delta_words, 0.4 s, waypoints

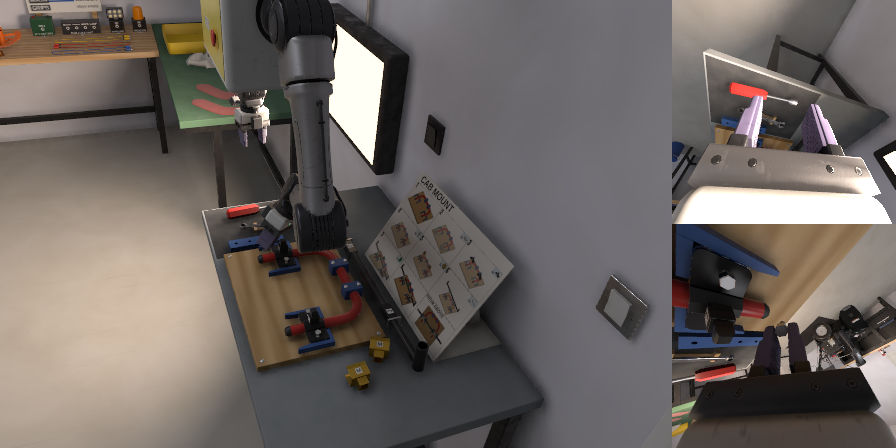R -135 884 1134, -49 86 -15, -34 -34 -88, 13. L -217 786 1529, 1 100 0, 87 0 50, 50. Base. Camera 993, 3 58 81, 100 -6 0

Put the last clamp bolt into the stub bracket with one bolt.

R right 14 up 4 away 63 tipnear 10 cw 18 tipright 33 close 13 L right 0 B500500500
